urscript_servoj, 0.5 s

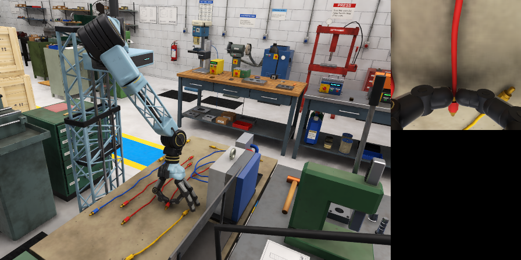R joints 59 85 32 103 -125 46 60, 558 -355 19, 10 -32 -94, 99 11 7, 2, tips 0 -16 158, 30 113 166, 0 9 160, -30 108 169. Torso joints 877. Base. Camera 925 -1160 746, -29 87 -40, 94 34 5
servoj([1.0367, 1.4896, 0.5661, 1.8004, -2.1883, 0.7972, 1.0513])
rq_move(252)
set_thumb([0.000, -0.016, 0.158])
set_index([0.030, 0.113, 0.166])
set_middle([0.000, 0.009, 0.160])
set_ring([-0.030, 0.108, 0.169])
set_torso([0.877])
set_base([0.000, 0.000, 0.0000])

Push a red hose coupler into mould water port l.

servoj([1.1054, 1.3242, 0.5754, 1.9693, -2.3048, 0.6614, 0.8906])
rq_move(255)
set_thumb([0.000, -0.008, 0.154])
set_index([0.030, 0.099, 0.174])
set_middle([0.000, -0.003, 0.153])
set_ring([-0.030, 0.098, 0.175])
set_base([0.000, 0.000, -0.0001])
